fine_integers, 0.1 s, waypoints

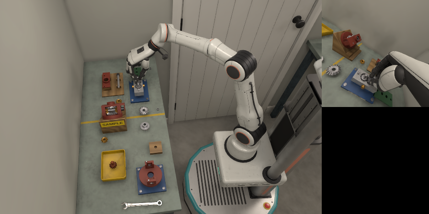R 592 -345 102, 7 9 -99, 99 10 8, 0, tips 21 55 177, 34 75 178, 9 76 178, -15 60 81, -31 58 74. Base. Camera 503 617 1147, -2 -59 -81, -100 4 0
59183,-34538,10152,-20935,-23297,-1772,0,2131,5501,17680,3384,7527,17817,854,7576,17806,-1461,5996,8124,-3114,5834,7425,0,0,0

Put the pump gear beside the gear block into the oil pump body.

59213,-34254,9981,-21246,-23701,-1071,0,2167,6213,17480,3268,7112,17671,907,7226,17629,-1488,6036,8089,-3004,5833,7546,-15,28,-4
